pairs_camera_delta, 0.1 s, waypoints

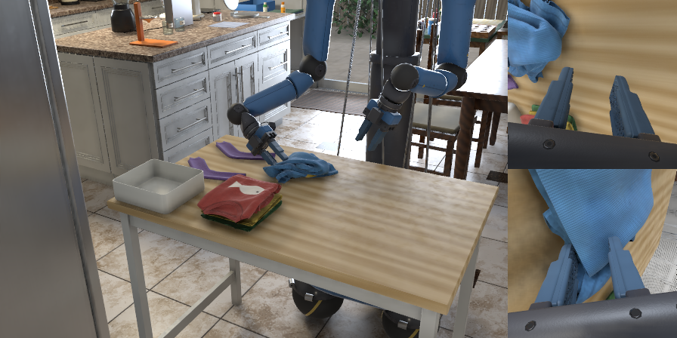R 85 -24 1717, 62 73 -29, 52 -66 -55, 34. L 336 -81 1570, -37 78 50, 60 61 -51, 40. Base. Camera 1505, -3 -91 -41

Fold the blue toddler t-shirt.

R: position x=+2 y=+1 z=-2 rotation rx=+5.2 ry=-2.7 rz=+5.5 | L: position x=+0 y=+0 z=+0 rotation rx=-0.6 ry=+0.2 rz=-0.1 | base forward=+0 left=+0 turn_left=+0.0
